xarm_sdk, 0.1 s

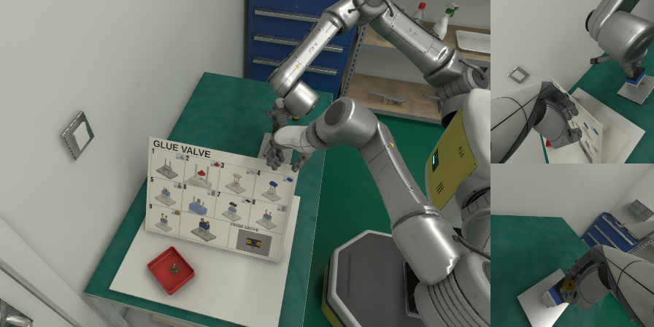R 606 -112 160, 0 1 -100, 39 -92 0, 17, tips 16 32 135, 27 65 136, 6 65 135, -11 44 63. L 551 172 317, 0 1 -100, -95 30 0, 24, tips 15 -30 134, 25 -71 135, 6 -71 135, -11 -72 131. Base. Camera 537 730 963, 14 -63 -77, -97 -23 2
right.set_servo_cartesian([606.1, -111.7, 160.2, -179.8, -0.3, 23.1])
right.set_gripper_position(136)
right.move_thumb(15.5, 32.3, 134.5)
right.move_index(26.7, 65.3, 136.3)
right.move_middle(6.3, 64.7, 135.0)
right.move_ring(-10.5, 44.5, 62.6)
left.set_servo_cartesian([550.6, 171.7, 317.3, -179.9, 0.3, -107.7])
left.set_gripper_position(200)
left.move_thumb(15.3, -30.5, 133.8)
left.move_index(25.1, -70.8, 135.1)
left.move_middle(6.3, -71.2, 134.9)
left.move_ring(-11.2, -72.1, 131.3)
base.move(0.0, 0.0, 0.0)

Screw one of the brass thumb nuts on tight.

right.set_servo_cartesian([607.2, -110.6, 160.3, -179.8, 0.3, -4.4])
right.set_gripper_position(14)
right.move_thumb(17.5, 53.1, 128.5)
right.move_index(24.2, 53.3, 132.3)
right.move_middle(6.0, 57.0, 131.5)
right.move_ring(-10.5, 45.5, 60.6)
left.set_servo_cartesian([550.7, 171.8, 317.3, -179.9, 0.3, -107.7])
left.set_gripper_position(197)
left.move_thumb(15.6, -30.4, 133.9)
left.move_index(25.0, -71.2, 135.1)
left.move_ring(-11.2, -71.6, 131.2)
base.move(0.1, 0.1, 0.0)
